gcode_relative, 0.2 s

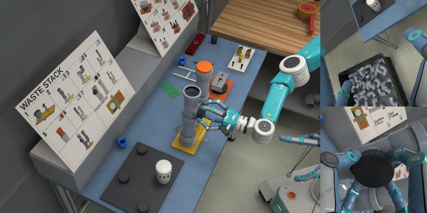R 704 -171 222, 72 -69 -3, -63 -68 38, 49, tips 0 -32 123, 32 0 123, 0 31 122, -30 0 123. L 585 169 365, 61 -36 -71, -52 -86 0, 107, tips 0 61 123, 94 0 110, 0 -60 123, -96 0 109. Base. Camera 1090 531 1149, -20 -63 -75, -95 31 0

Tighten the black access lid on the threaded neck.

T1 G91 G1 X0.0 Y-0.2 Z-0.3 A0.1 B-0.3 C0.0 S34.1
T1 M100 (index) 0.5 -1.0 0.6
T1 M100 (ring) 0.5 -1.0 0.2
T2 G91 G1 X0.0 Y0.0 Z0.0 A0.0 B0.0 C0.0 S107.5
